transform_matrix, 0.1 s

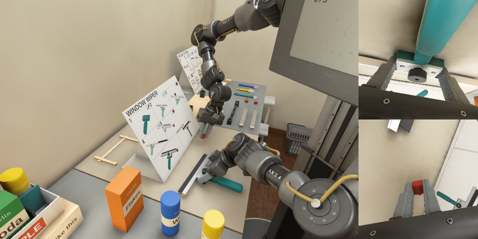R 248 -353 51, 27 -2 -96, 95 -18 27, 17. L 330 -157 19, 37 -42 -83, 75 66 0, 71. Base. Camera 630 346 594, -30 -81 -51, -94 34 2
right matrix: 0.177 0.946 0.272 0.248 0.984 -0.177 -0.024 -0.353 0.026 0.272 -0.962 0.051; gripper: 0.017
left matrix: -0.544 0.752 0.373 0.330 0.621 0.659 -0.424 -0.157 -0.565 0.000 -0.825 0.019; gripper: 0.071
base: 0.000 0.000 0.000

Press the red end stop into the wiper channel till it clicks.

right matrix: 0.337 0.905 0.258 0.244 0.939 -0.343 -0.027 -0.352 0.064 0.251 -0.966 0.060; gripper: 0.000
left matrix: -0.544 0.752 0.372 0.330 0.622 0.659 -0.423 -0.157 -0.563 0.001 -0.826 0.019; gripper: 0.061
